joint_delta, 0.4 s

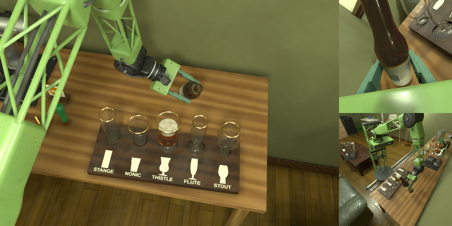R joints -9 63 102 92 -60 15, 907 -79 139, 24 -84 -49, -88 2 -47, 60. Torso joints 816. Camera 246 -319 1049, 50 25 -83, 46 -89 1

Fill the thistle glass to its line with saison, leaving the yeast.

R532525472474437373489
